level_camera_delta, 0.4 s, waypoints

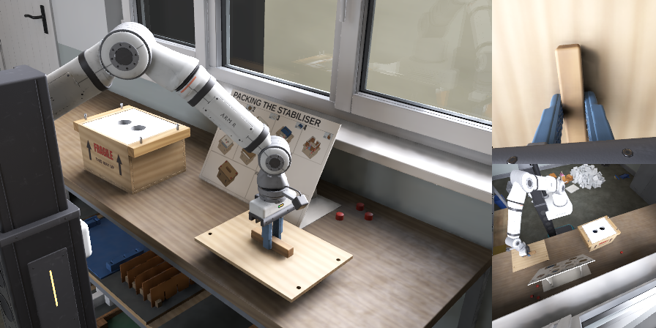R 66 693 1017, 1 100 0, -72 1 -70, 22. Base. Camera 758, 0 44 90, 100 -1 0

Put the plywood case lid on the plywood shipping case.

R415430599500498501478 B500500500
